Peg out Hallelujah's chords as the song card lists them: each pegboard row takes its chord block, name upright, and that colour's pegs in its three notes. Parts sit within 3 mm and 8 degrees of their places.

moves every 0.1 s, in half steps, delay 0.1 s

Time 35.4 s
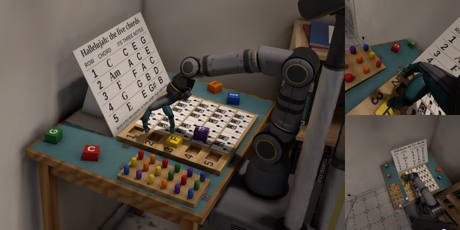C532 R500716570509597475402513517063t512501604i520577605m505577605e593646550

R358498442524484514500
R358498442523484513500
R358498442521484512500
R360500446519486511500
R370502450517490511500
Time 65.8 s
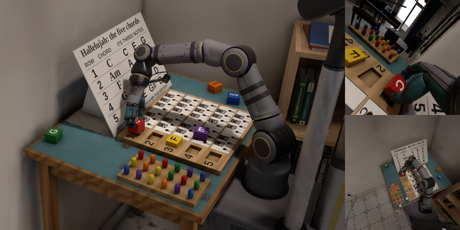C532 R485720585507598481460486409039t513513604i520565605m505564605e558662587

R498506511
R498504511503500502500
R499502504508500503500
R501504498514500507500
R503506492522500510500
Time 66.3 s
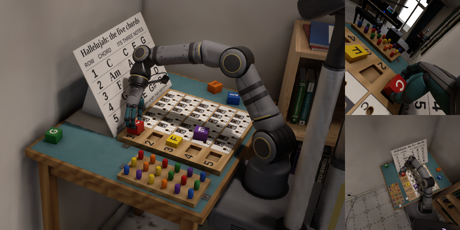C532 R484721586506598483461487409039t513513604i520565605m505564605e558663587

R504510491527500511500
R505514489525500510500
R503518492518500505500
R502520494
R499516494503500499500
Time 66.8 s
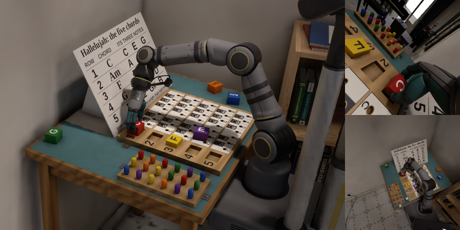C532 R485723585500600498462498408039t513512604i520564605m505563605e562657582

R499512494t500519497i500494499m500494499
hold
hold
hold
R501498498t502528494i500492499m500491498
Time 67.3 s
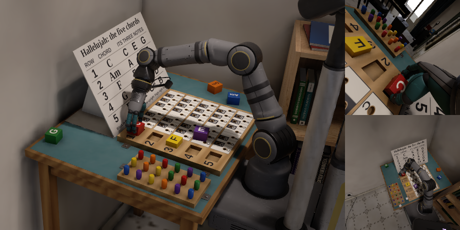C532 R485724585500600500461500408040t513510604i520563605m505562605e562657582

R502488501500500500500t502529493
R501480503i499491499
R501476503m499488497
R499480502
R500488500t502525494i499487498m499486496
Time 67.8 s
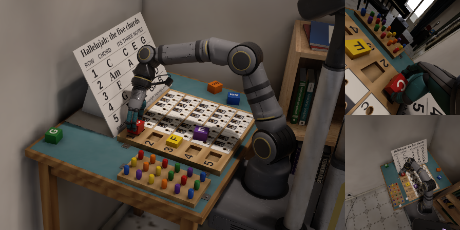C532 R485721585500600500461500408039t513513604i520566605m505565606e562657581

R500494500
hold
hold
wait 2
R505484503500504500500
R509470508500510500500
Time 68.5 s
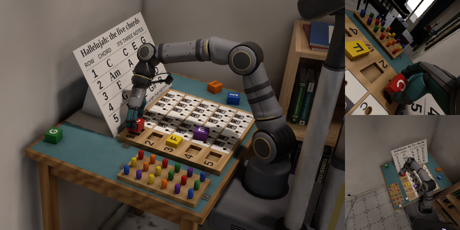C532 R485720585500600500461500408039t513513604i520565606m505565606e562656581

R517464514503528499500
R525470520504548498500
R529480522505562496500
R530488520505570496500
R527494521505572496500
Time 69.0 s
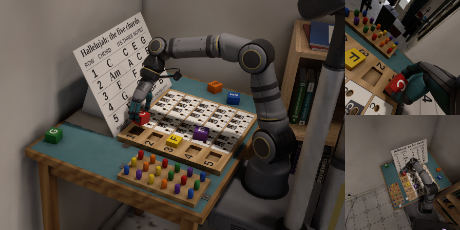C532 R489714588501600502438502421039t513513604i520565606m505565606e569652575

R527496521505572496500t503525494
R525498520503572495500
R525498520503572495500
R524500519503572492500
R525500520503572492500
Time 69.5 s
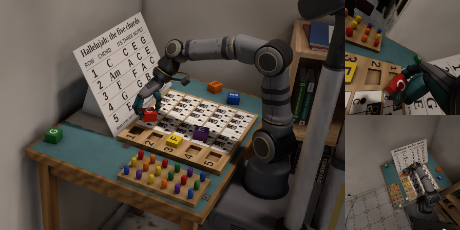C532 R495714592506600503408507462039t513513604i520565606m505564606e578647564

R524504521503572492500
R526506522502572494500
R527516524502570494500
R529524525501564496500
R524534519501546496500
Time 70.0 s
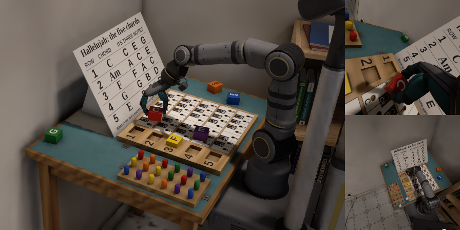C532 R501716597512599499402512515039t513513604i520565606m505564606e585646555

R515536513
R507530507
hold
hold
hold
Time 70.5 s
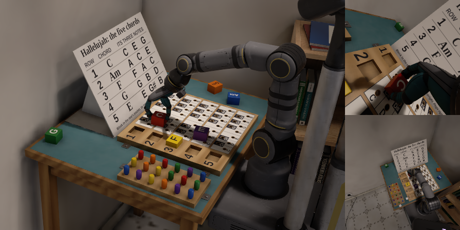C532 R503721598513599498404513526039t513513604i520565606m505564606e585646555

hold
R500500500
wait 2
R499504502
R499506502
R501508503
hold
R500504500
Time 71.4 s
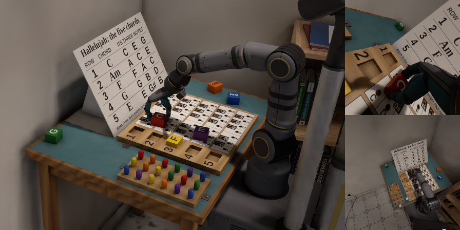C532 R503722598513599498404513526039t513513604i520565606m505564606e584646555

R500502500
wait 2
Rt501513498i499494499m500493498
R500500500t500499500i500499500m500499500
R500498500i500501500m500501500
R499496502t500499500i500502500m500502500
R499484502t500499500i500503500m500502500
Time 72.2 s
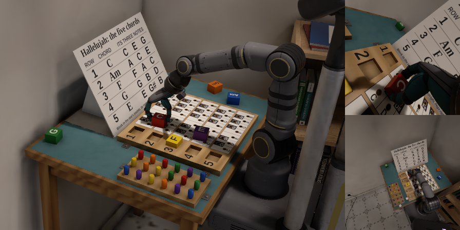C532 R503723598513599498404513526043t513511604i520566606m505566606e584646555

R501470503501502503500i500501500
R503452502502504511500t500494500i500506500m500506500
R507444500503506521500t500490500i500510500m500511500
R507450500504506522500t500492500i500508500m500509499
R507466500502504518500
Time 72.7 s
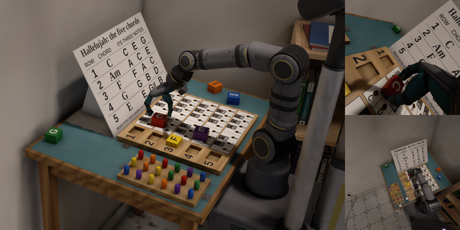C532 R504715598506600499404506528058t513504604i520575606m505574606e589646550

R503482499502502511500
R502494501
hold
hold
hold
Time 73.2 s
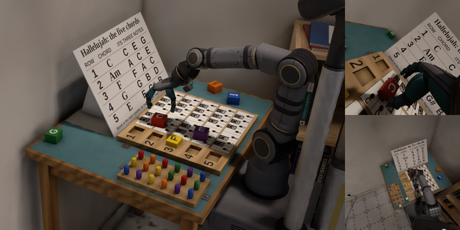C532 R504712598500600500404500529063t513502604i520577606m505577605e591646548

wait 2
R500518500
R500536500t500504500i500499500m500497500
R501548498t500506500i500496500m500495500
R500548500m500495500
R500536500500502500500t500506500i500496500m500495500
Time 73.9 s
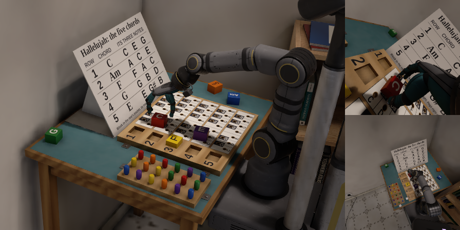C532 R504717598500600500404500529056t513505604i520575606m505574605e590646549

R499522502t499505500i500496500m500495500
Rt499505500i500496500m500495500
R500504500t500505500i500496500m500495500
Rt500504500i500496500m500495500
Rt500504500i500496500m500495500
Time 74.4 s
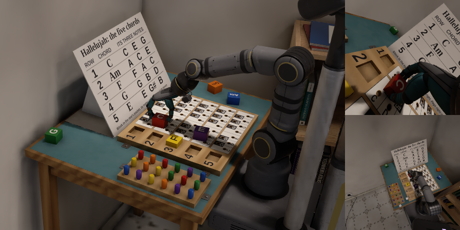C532 R504721598500600500405500530043t513512604i520569606m505567605e589646550

R499500502t500499500i500495500m500501500
Ri500495500m500501500
R499494502t500506499i500498499m500497499
R499486502500498500500t501514498i499496499m500493499
R496470499500494500500t502519497i499494499m500491498
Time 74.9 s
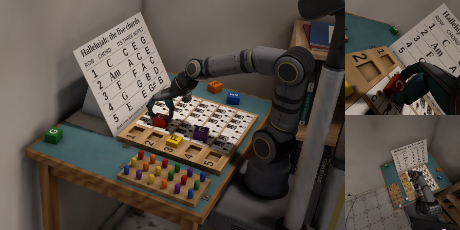C532 R504721598500600500405500530041t512512604i520566605m505566605e589646550

R491460496499488502500i499493499
R481460489498468503500t501517497i499491499m500491498
R472470484494446505500
R467482480493430507500
R465488481492422509500
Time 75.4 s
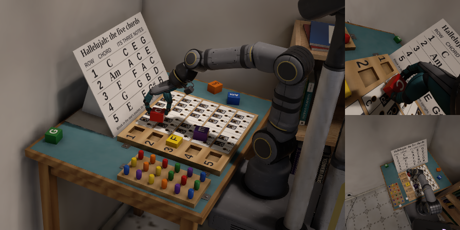C532 R501714596498600498401499511039t513514604i520566605m506565605e589646551

R466494482490420508500
R468496483490420508500
R470498484489420505500
R470500484489420505500e435520574
R468502483489422502500e433530578
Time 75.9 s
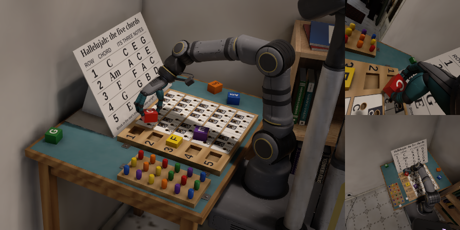C532 R494713592497600490410493457039t513514604i520565605m506565605e579647563

R468504483487422501500
R465508481487422501500
R463514480488424499500
R466524482491440499500
R474532485494462498500
